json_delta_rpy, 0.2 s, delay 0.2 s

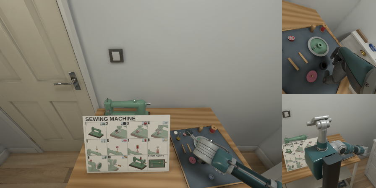R 372 -388 51, 0 0 -100, 31 -95 0, 29, tips 16 16 107, 16 77 108, 6 44 75, -10 40 67, -22 39 60. Base. Head -8 37. Camera 137 -17 693, 79 -11 -61, -14 -99 0

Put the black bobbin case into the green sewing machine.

{"arm": {"position": {"x": 0.6, "y": -0.4, "z": -17.8}, "rotation": {"roll": 0.1, "pitch": 0.1, "yaw": 0.3}, "grip": 0.31}}
